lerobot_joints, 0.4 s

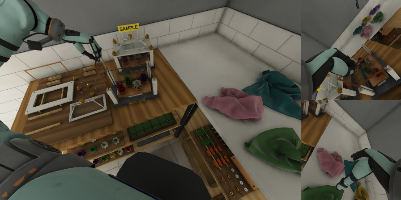R joints -36 113 70 121 120 -78 58, 427 -299 287, 0 0 -100, 98 20 0, 81, tips 13 -10 103, 18 89 104, 3 90 105. L joints 6 91 25 106 147 -84 -10, 427 371 250, 9 -14 -99, -59 79 -16, 0, tips 13 -34 103, 20 -42 106, 6 -44 105. Torso joints 203. Base. Head 20 47. Camera 155 28 492, 50 23 -83, 34 -94 -6
{"right_j1.pos": -36.1, "right_j2.pos": 112.9, "right_j3.pos": 70.1, "right_j4.pos": 121.1, "right_j5.pos": 120.2, "right_j6.pos": -77.9, "right_j7.pos": 58.1, "right_grip.pos": 100, "right_thumb_x.pos": 12.6, "right_thumb_y.pos": -10.4, "right_thumb_z.pos": 103.3, "right_index_x.pos": 17.8, "right_index_y.pos": 89.0, "right_index_z.pos": 104.3, "right_middle_x.pos": 3.4, "right_middle_y.pos": 89.6, "right_middle_z.pos": 105.3, "left_j1.pos": 5.7, "left_j2.pos": 91.1, "left_j3.pos": 25.4, "left_j4.pos": 106.1, "left_j5.pos": 147.3, "left_j6.pos": -84.2, "left_j7.pos": -9.7, "left_grip.pos": 0, "left_thumb_x.pos": 12.7, "left_thumb_y.pos": -33.6, "left_thumb_z.pos": 103.5, "left_index_x.pos": 20.0, "left_index_y.pos": -42.4, "left_index_z.pos": 105.5, "left_middle_x.pos": 6.1, "left_middle_y.pos": -43.7, "left_middle_z.pos": 105.1, "t1.pos": 203.4, "forward.pos": 0.0, "left.pos": 0.0, "turn_left.pos": 0.0, "pan.pos": 20.1, "tilt.pos": 47.0}

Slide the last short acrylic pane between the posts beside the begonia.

{"right_j1.pos": -36.1, "right_j2.pos": 112.9, "right_j3.pos": 70.1, "right_j4.pos": 121.1, "right_j5.pos": 120.2, "right_j6.pos": -77.9, "right_j7.pos": 58.1, "right_grip.pos": 100, "right_thumb_x.pos": 12.6, "right_thumb_y.pos": -10.3, "right_thumb_z.pos": 103.3, "right_index_x.pos": 17.8, "right_index_y.pos": 89.0, "right_index_z.pos": 104.3, "right_middle_x.pos": 3.4, "right_middle_y.pos": 89.6, "right_middle_z.pos": 105.3, "left_j1.pos": 4.4, "left_j2.pos": 89.5, "left_j3.pos": 25.3, "left_j4.pos": 107.4, "left_j5.pos": 144.5, "left_j6.pos": -82.5, "left_j7.pos": -9.0, "left_grip.pos": 0, "left_thumb_x.pos": 17.0, "left_thumb_y.pos": -60.7, "left_thumb_z.pos": 87.9, "left_index_x.pos": 14.7, "left_index_y.pos": -26.5, "left_index_z.pos": 97.3, "left_middle_x.pos": 3.8, "left_middle_y.pos": -30.4, "left_middle_z.pos": 97.3, "t1.pos": 203.4, "forward.pos": 0.0, "left.pos": 0.0, "turn_left.pos": 0.0, "pan.pos": 20.0, "tilt.pos": 47.0}
